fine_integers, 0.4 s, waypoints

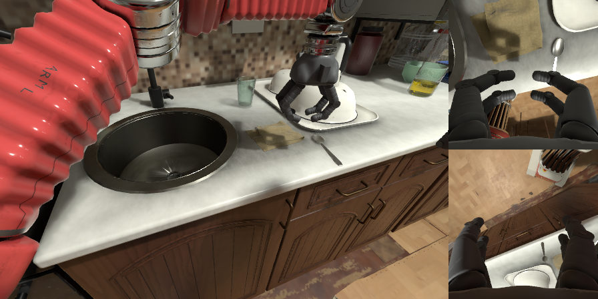R 490 -215 1042, 0 1 -100, -33 95 1, 126, tips 18 -74 147, 18 74 147, -18 74 147, -18 -74 146. L 647 44 957, 0 0 -100, 46 -89 0, 25, tips 18 21 131, 18 -20 131, -18 -20 131, -18 20 131. Camera 169 36 1182, 74 34 -59, 42 -91 0
48988,-21501,104178,-5193,30946,125,12610,1839,-7421,14652,1842,7365,14673,-1842,7365,14673,-1842,-7425,14649,64658,4398,95669,-30516,-7459,58,2458,1842,2062,13071,1842,-1996,13068,-1842,-1996,13068,-1842,2035,13051

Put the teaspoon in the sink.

46098,-25533,106139,-4192,31182,-4,12610,1842,-7381,14668,1842,7362,14674,-1842,7362,14674,-1842,-7362,14674,67130,-1893,91679,-30431,-7720,-62,2501,1842,2000,13123,1842,-2013,13072,-1842,-2013,13072,-1842,1989,13073
